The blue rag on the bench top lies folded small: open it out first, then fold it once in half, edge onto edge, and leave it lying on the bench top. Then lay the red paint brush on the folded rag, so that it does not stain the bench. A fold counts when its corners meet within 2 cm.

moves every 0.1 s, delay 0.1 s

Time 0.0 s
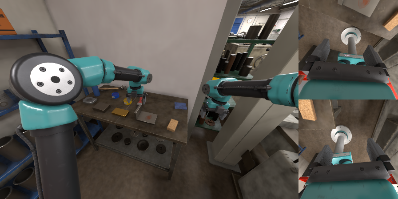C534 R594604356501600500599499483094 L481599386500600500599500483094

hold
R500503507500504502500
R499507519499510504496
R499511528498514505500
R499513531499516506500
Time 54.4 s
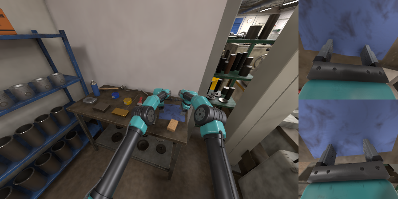C534 R580662431475597505518500598076 L537662439525597495482500402076

R500504500 L500503500
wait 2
R500503500500500500490 L500503500500500500490
L500503500500500500490
L500503500500500500490
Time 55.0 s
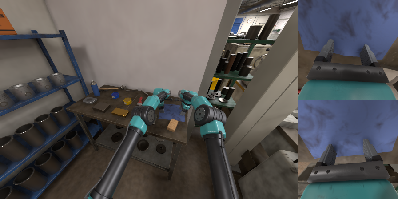C534 R580662431475597505518500598070 L537662439525597495482500402069

R500503500500500501497
hold
hold
R500503500500500500490 L500504500500500500490
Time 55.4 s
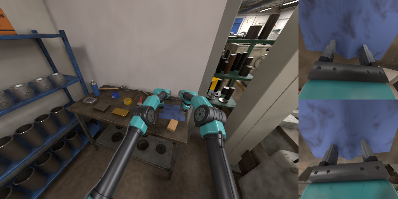C534 R580662431475597505518500598063 L537662439525597495482500402064

hold
L500503500
L501503500500500499497
hold
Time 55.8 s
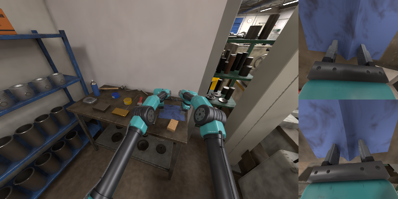C534 R580662431475597505518500598054 L537662439525597495482500402051

hold
R499503500500500500490 L500503500500500500490
hold
hold
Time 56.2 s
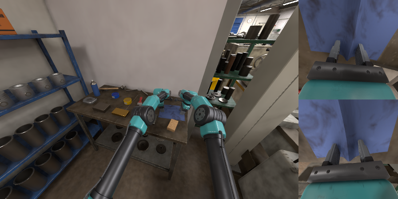C534 R580662431475597505518500598047 L537662439525597495482500402041

R500502500500500500497
R500503500
hold
R500503500500500501490 L501503500500500500490
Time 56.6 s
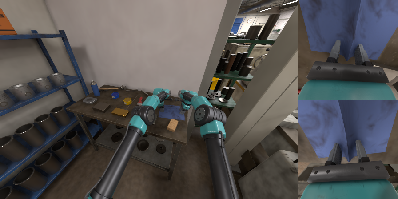C534 R580662431475597505518499598041 L537662439525597495482500402041

hold
hold
hold
L500503500500500500497
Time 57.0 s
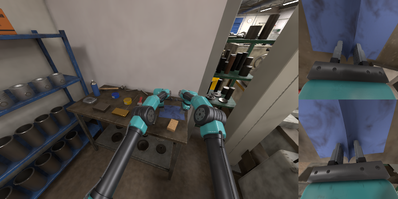C534 R580662431475597505518500598031 L537662439525597495482500402032

hold
R500502500500500500490 L500503500500500500490
R500503500
hold
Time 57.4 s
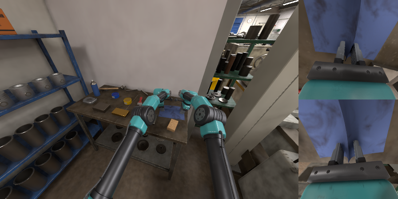C534 R580662431475597505518499598025 L537662439525597495482500402019

R500503499499500500497
hold
R499503500500500500500
hold
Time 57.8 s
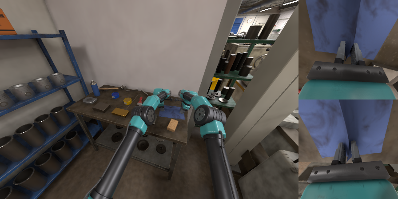C534 R580662431475597505518500598019 L537662439525597495482500402019

hold
R500502500500500500491 L500503500500500499490
hold
R499502500500500501497
